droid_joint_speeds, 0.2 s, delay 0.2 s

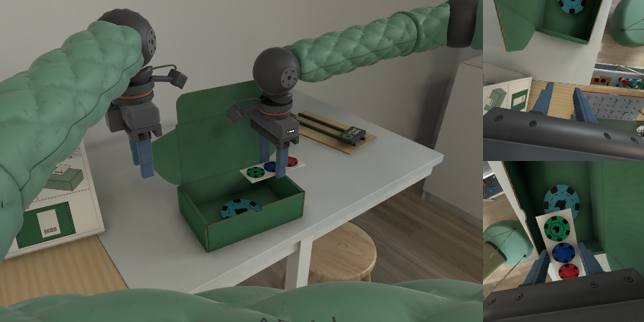R joints 85 29 -93 105 84 -86 1, 727 0 117, 0 -1 -100, 96 -27 0, 51. L joints 86 50 -84 102 87 -94 -54, 793 269 211, 0 0 -100, -96 27 0, 36. Torso joints 669. Base. Camera 270 556 567, 60 -61 -52, -71 -70 0

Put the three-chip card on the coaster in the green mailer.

[-0.06, -0.18, 0.00, -0.22, -0.04, 0.02, -0.03, 0.59, 0.00, 0.00, 0.00, 0.00, 0.00, 0.00, 0.01, 0.67, 0.000, 0.000, 0.000, 0.00]
